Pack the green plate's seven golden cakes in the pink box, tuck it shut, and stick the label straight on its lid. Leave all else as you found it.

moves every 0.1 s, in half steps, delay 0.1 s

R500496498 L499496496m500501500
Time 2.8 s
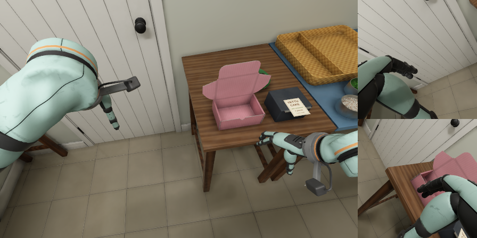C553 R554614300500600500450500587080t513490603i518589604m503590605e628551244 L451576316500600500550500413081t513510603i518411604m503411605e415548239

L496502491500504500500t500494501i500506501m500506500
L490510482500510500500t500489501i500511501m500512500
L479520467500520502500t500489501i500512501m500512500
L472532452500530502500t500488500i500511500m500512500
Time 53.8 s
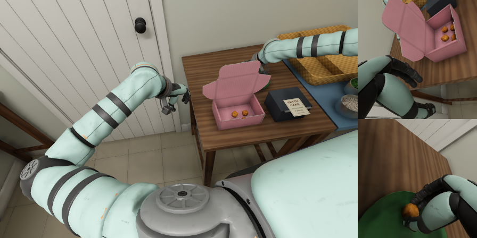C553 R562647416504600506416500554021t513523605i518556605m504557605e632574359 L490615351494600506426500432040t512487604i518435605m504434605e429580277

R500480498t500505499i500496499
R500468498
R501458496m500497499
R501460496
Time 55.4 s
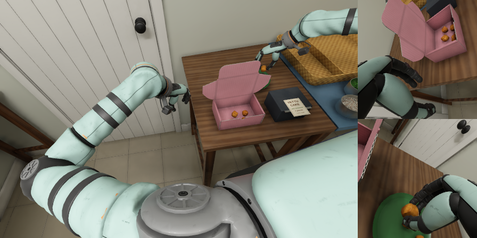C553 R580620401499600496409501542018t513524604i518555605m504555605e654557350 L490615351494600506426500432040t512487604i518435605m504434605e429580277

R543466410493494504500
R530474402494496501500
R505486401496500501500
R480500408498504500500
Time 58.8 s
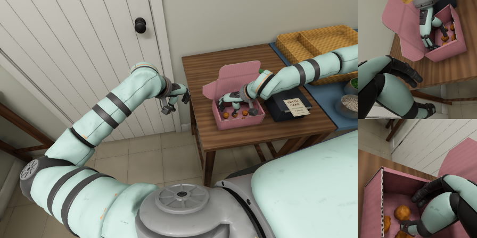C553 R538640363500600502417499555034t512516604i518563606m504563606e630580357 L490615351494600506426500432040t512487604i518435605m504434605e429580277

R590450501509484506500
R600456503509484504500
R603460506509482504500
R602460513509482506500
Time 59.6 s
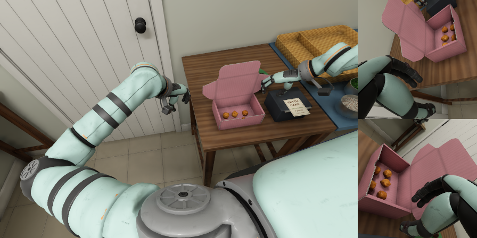C553 R578621368489598515406485532036t512515604i518564606m504564606e668551336 L490615351494600506426500432040t512487604i518435605m504434605e430580277

R549482554509488502500
R537486562508490500500
R521494577506488499500
R506504593506488499500
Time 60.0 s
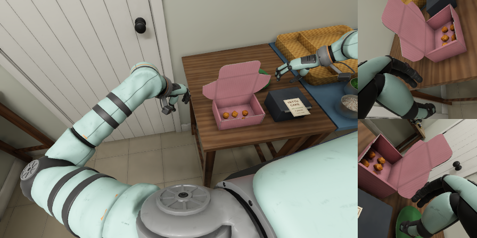C553 R590617379486597521404482521036t512515604i518564606m504564606e671543331 L490615351494600506426500432040t512487604i518435605m504434605e430580277

R491514600507490495500
R480522598507490493500
R476530596504492489500
R476536594506494487500
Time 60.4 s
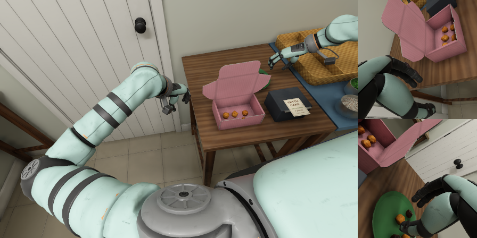C553 R590621401487596523402484512036t512515604i518564606m504564606e664553341 L490615351494600506426500432040t512487604i518435605m504434605e430580277

R475540592505494485500e416544559
R478542586505494483500e407540555
R482534567505496485500
R488524545504498487500
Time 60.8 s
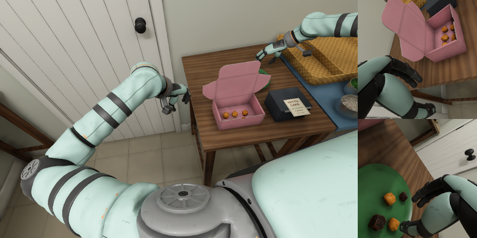C553 R585630423496597524400494506036t512515604i518564606m504564606e646564354 L490615351494600506426500432040t512487604i518435605m504434605e429580277

R494512522
hold
R499496496502500500500
hold
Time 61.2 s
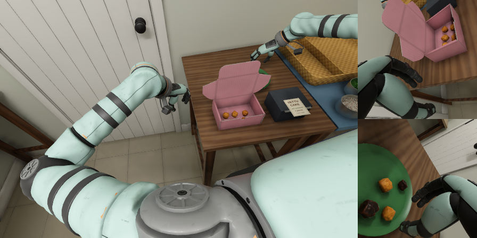C553 R584634429501597525400499505036t512515604i518564606m504564606e638567358 L490615351494600506426500432040t512487604i518435605m504434605e429580277

R500502498
R500516498
R499528496502500498500
R499536496
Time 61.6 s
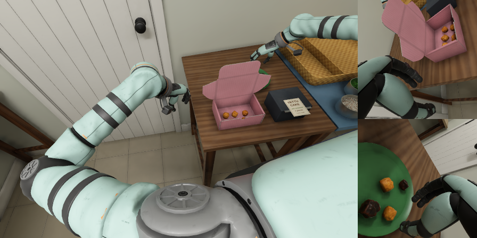C553 R584636429501597525400499505036t512515604i518564606m504564606e638569358 L490615351494600506426500432040t512487604i518435605m504434605e429580277

R499538496502498500500
R500532498
R500524498
R500516498
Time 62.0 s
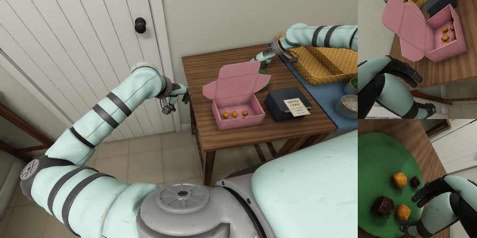C553 R584644429501596526400500504036t512515604i518564606m504564606e635574358 L490615351494600506426500432040t512487604i518435605m504434605e429580277

R499512496
R501504496
hold
hold
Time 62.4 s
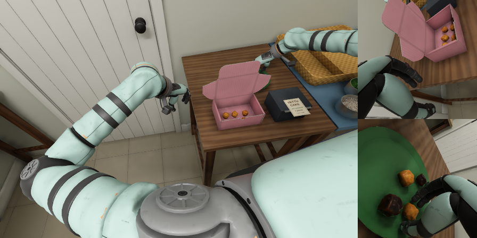C553 R584648429501596526400500504036t512515604i518564606m504564606e634577357 L490615351494600506426500432040t512487604i518435605m504434605e429580277

R500496498t500504500i500496500m500496500
Rt500510500i500490500m500490500
Rt500512500i500488500m500487500
Rt501504499i500497499m500498499
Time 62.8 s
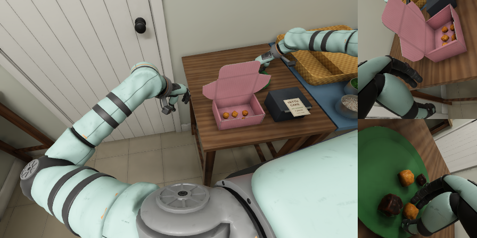C553 R584648429501596526400500504024t512521605i518558606m504558606e634577357 L490615351494600506426500432040t512487604i518435605m504434605e429580277

Rt500499500i500499500m500498500
Rt501503499i500496499m500498499
hold
R500488498
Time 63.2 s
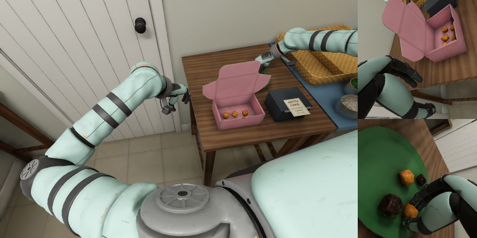C553 R584648429501596526400500504019t513522604i518555606m504554605e634577357 L490615351494600506426500432040t512487604i518435605m504434605e429580277

R500478498
R501466496t500504499
R501458496
R501460496
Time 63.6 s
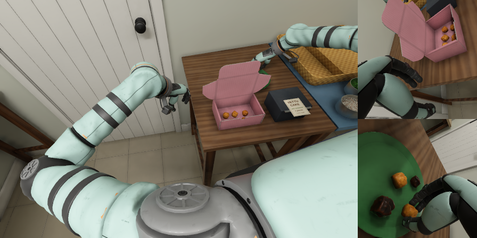C553 R584642429501596527400500504018t513523604i518554605m503554605e635574357 L490615351494600506426500432040t512487604i518435605m504434605e429580277

R499468496
R500482498
hold
hold
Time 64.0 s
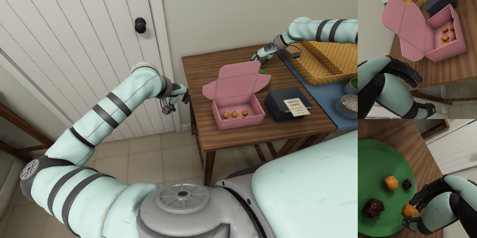C553 R584637429501596527400500504018t512523604i518554605m503554605e637570357 L490615351494600506426500432040t512487604i518435605m504434605e429580277

R501496496
R503486483
R506476466500500502500
R511460443503498504500
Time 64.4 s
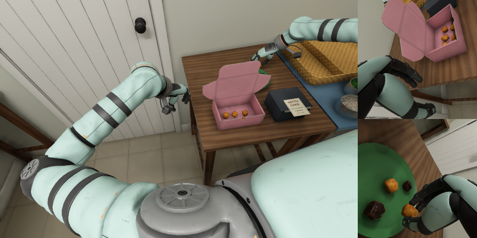C553 R584636427501596527400500504018t512523604i518554605m503554605e639569357 L490615351494600506426500432040t512487604i518435605m504434605e429580277

R515448422503498506500
R517444411501498506500
R517446409499498504500
R515448409499496504500
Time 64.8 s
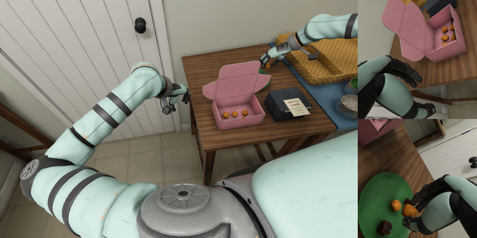C553 R587625410497596529400496503018t512523604i518554605m503554605e655559349 L490615351494600506426500432040t512487604i518435605m504434605e429580277

R513450408
R510456404498498502500
R504462404e534456455
R490474406496498501500e519468470
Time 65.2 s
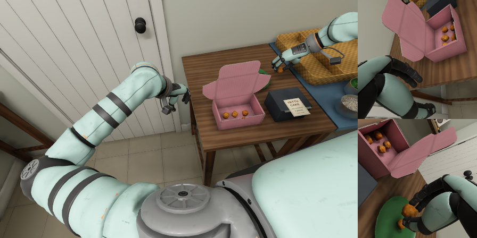C553 R589616390495596529400494502018t512523604i518554605m503554605e666548338 L490615351494600506426500432040t512487604i518435605m504434605e429580277

R473490414494496499500e506482489
R448512435493498497500
R428530457493498497500
R417544473493498497500
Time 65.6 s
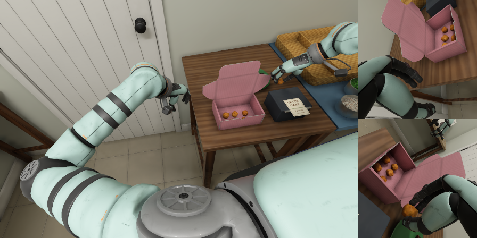C553 R581616373496597526400496500018t512523604i518554605m503554605e668544335 L490614351494600506426500432040t512487604i518435605m504434605e430580277

R416550486493500497500
R418554496495500497500
R420558499495500497500
R429560502495500497500
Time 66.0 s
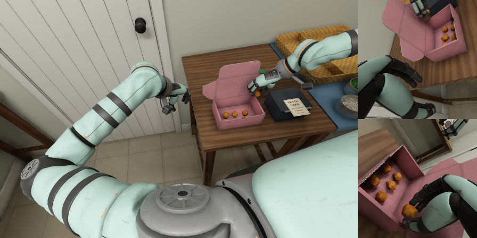C553 R562628371498598521400498500018t512523604i518554605m503554605e654555349 L490615351494600506426500432040t512487604i518435605m504434605e430580277

R442562505497500496500
R468562504
R492558500500500500500
R502540498
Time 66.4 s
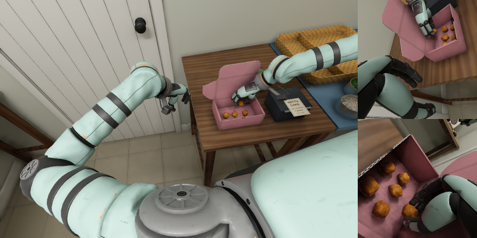C553 R552643372500598518400501500018t512523604i518554605m503554605e641568356 L490615351494600506426500432040t512487604i518435605m504434605e430580277

R504522499t501502500
R502508498t500501500i500499500
R500500498t500499500i500501500m500501500
Rt500499500i500502500m500502500
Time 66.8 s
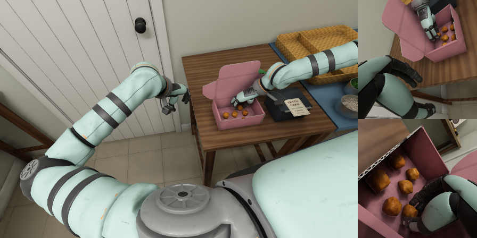C553 R552648372500598519400500499018t513523604i518554606m503553605e640572356 L490615351494600506426500432040t512487604i518435605m504434605e430580277

Rt500498500i500502500m500503500
Rt500497500i500503500m500503500
Rt500495500i500507500m500507500
Rt500496500i500506500
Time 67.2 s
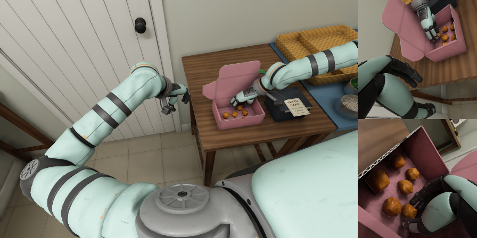C553 R552648372500598519400500500024t512520604i518557606m503557605e640572356 L490615351494600506426500432040t512487604i518435605m504434605e430580277

Rm500504500
hold
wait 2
R502482498
R502464498t500498500i499502500m500502500
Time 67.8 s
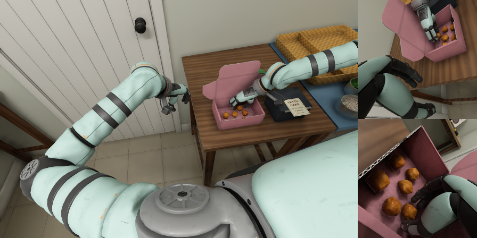C553 R552648372500598519400500500032t512517604i518562606m503562605e640572356 L490615351494600506426500432040t512487604i518435605m504434605e430580277

R507444496500498502500
R518430497501498504500m500502500
R542428494501496506500
R568432493503494506500
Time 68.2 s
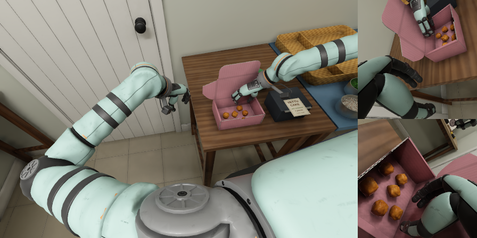C553 R554637372499598519400499499035t512516604i517564606m503563605e644565355 L490615351494600506426500432040t512487604i518435605m504434605e430580277

R582440494503492506500
R587446497504492507500
R588450503504492507500
R588454513504492507500
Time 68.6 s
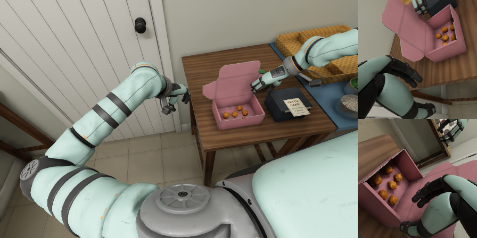C553 R571623371493597522400494493036t512515604i517564606m503564605e660551344 L490615351494600506426500432040t512487604i518435605m504434605e430580277

R577462530503492506500
R563470549503492506500
R538482570503494504500
R512498583502496502500
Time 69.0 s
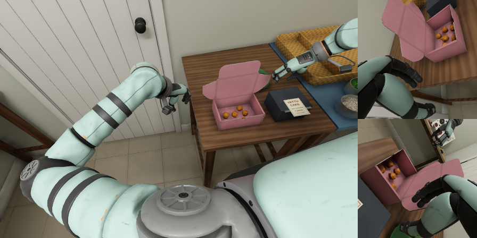C553 R588615378486596524401489487036t512515604i517564606m503564605e670546333 L490615351494600506426500432040t512487604i518435605m504434605e430580277

R491512589502498500500e457534553
R475522589504498497500
R465534582503500493500
R460544575502502491500
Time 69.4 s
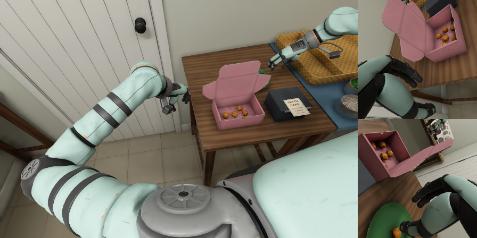C553 R587617398485596525402489484036t512515604i517564606m503564605e662553342 L490615351494600506426500432040t512487604i518435605m504434605e430580277

R455552570502504489500
R455556562502504487500e416538549
R462548546502504489500
R471534530502504491500
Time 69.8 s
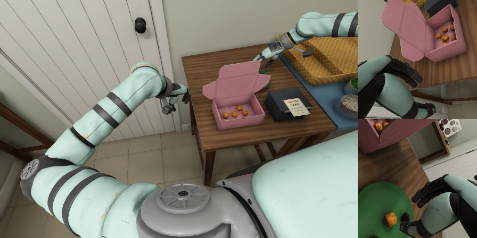C553 R579629414492597524401496485036t512515604i517564606m503564605e646563354 L490615351494600506426500432040t512487604i518435605m504434605e429580277

R485516515
hold
hold
hold
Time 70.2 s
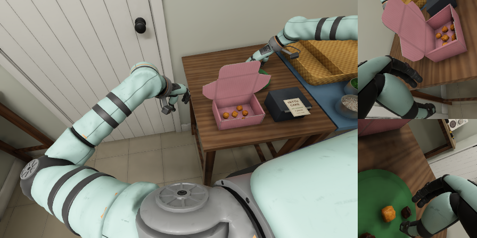C553 R575634419496597525401500487036t512515604i517564606m503564605e639566357 L490615351494600506426500432040t512487604i518435605m504434605e429580277

R500514498
R500530498
R500536498502500500500
R499538496
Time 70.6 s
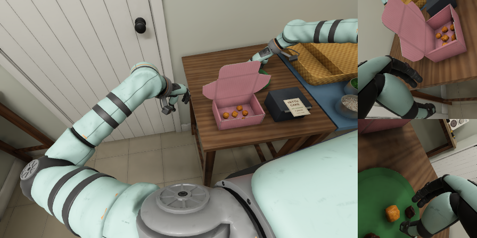C553 R575638419496597525401500487036t512515604i517564606m503564605e638569357 L490615351494600506426500432040t512487604i518435605m504434605e429580277

R500532498
R502526498
R502518498
R499512496
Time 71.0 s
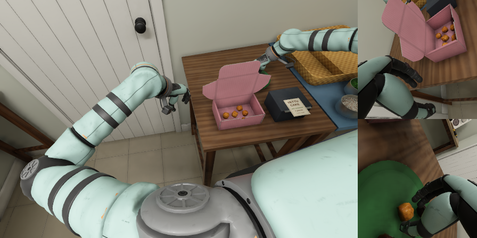C553 R575646419496597526401500487036t512515604i517564606m503564605e636574357 L490615351494600506426500432040t512487604i518435605m504434605e429580277

hold
R502498498
Rt501503500i500496500m500497500
Rt501509500i500491500m500491500
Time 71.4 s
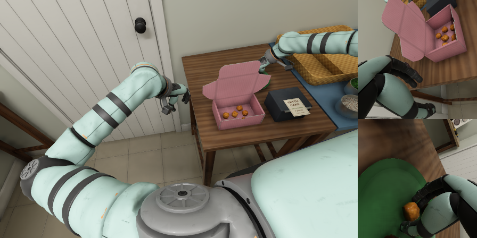C553 R575648419496597526401500487036t512515604i517564606m503564605e636576357 L490615351494600506426500432040t512487604i518435605m504434605e429580277

R500496498t500512500i500487500m500488500
Rt500502500i500498500m500499500
Rt500503499i500498499m500500499
Rt501505499i500496498m500499499
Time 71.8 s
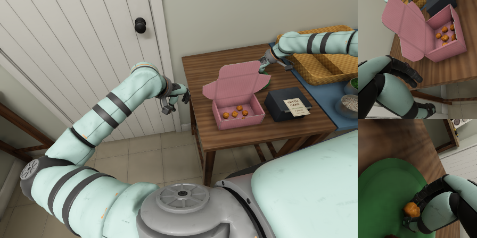C553 R575648419497597526401500487020t512523605i517556606m503555605e636576357 L490615351494600506426500432040t512487604i518435605m504434605e429580277

Ri500495499
R500490498
R500480498
R502466498e503476504
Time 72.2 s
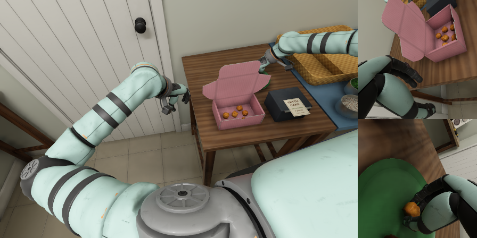C553 R575647419496597526401500487018t513524604i518555605m503554604e636575357 L490615351494600506426500432040t512487604i518435605m504434605e429580277

R501458496
R499460496
R499470496
R500480498
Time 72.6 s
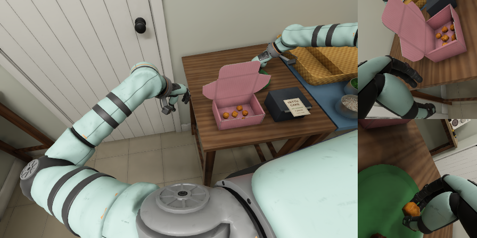C553 R575640419497596526401500487018t513524604i518555605m503554604e638570357 L490615351494600506426500432040t512487604i518435605m504434605e429580277

hold
hold
hold
R510484488501500504500
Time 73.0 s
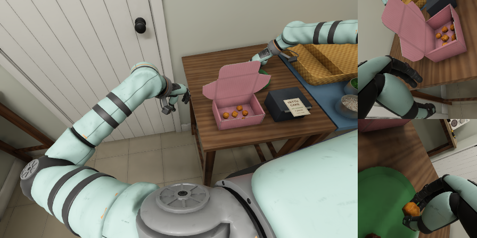C553 R575638419497597526401500487017t513524604i518555605m503554604e638568357 L490615351494600506426500432040t512487604i518435605m504434605e429580277

R519470474502500508500
R532452455501500514500
R543436441502498518500
R547436428502498518500e583464447
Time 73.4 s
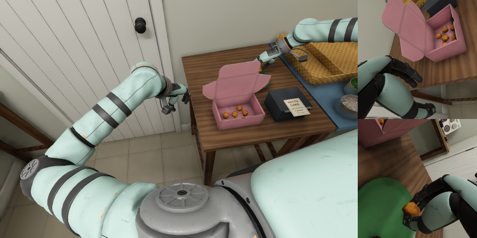C553 R580630412489596527401492487017t513524604i518555605m503554604e648565353 L490615351494600506426500432040t512487604i518435605m504434605e429580277

R543442420501498516500e578460440
R536454413501498514500e566458440
R527464407498500511500e554460443
R511476402
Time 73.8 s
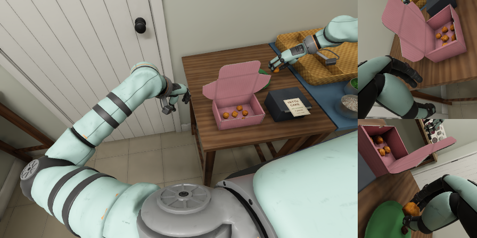C553 R588619394478593529403482486017t513524604i518555605m503554604e665555340 L490614351494600506426500432040t512487604i518435605m504434605e430580277

R494490405496502499500
R464506419495502495500
R436520435496502493500
R418528457496502493500
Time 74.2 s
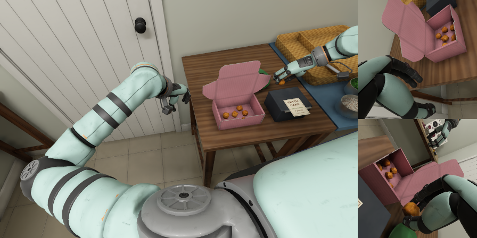C553 R584619375481594527402483488017t513524604i518555605m503554604e671549332 L490614351494600506426500432040t512487604i518435605m504434605e429580277

R407532473496502491500
R403536482496504489500
R402536491496504491500
R404538496498504490500
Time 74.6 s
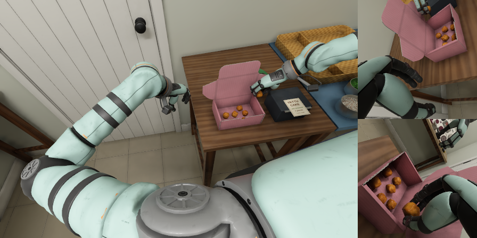C553 R563627370488596524401490491017t513524604i518555605m503554604e657553347 L490615351494600506426500432040t512487604i518435605m504434605e430580277

R406540500498504490500
R413542503498506490500
R423544505498506490500
R456550503499502494500
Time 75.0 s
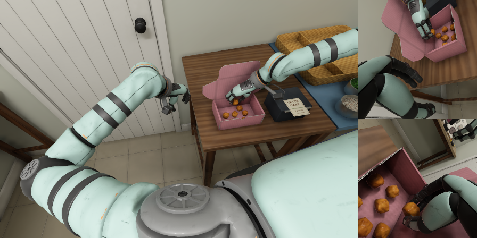C553 R543637371497597522400498494017t513524604i518555605m503554604e638565358 L490615351494600506426500432040t512487604i518435605m504434605e429580277

R488552500
R504540499
R504522499t500502499i500498499
R502508500500502500500t500501500i500499500
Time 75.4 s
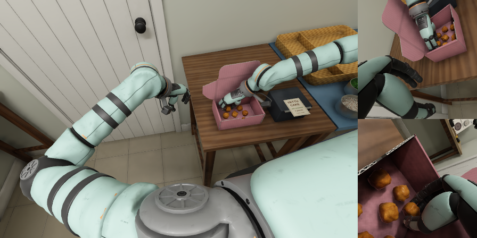C553 R539647371499598522400500494017t513524604i518555605m503554604e630573359 L490615351494600506426500432040t512487604i518435605m504434605e429580277

Rt500499500i500501500m500501500
Rt500499500i500501500m500502500
Rt500498500i500502500m500503500
Rt500497500i500503500m500503500
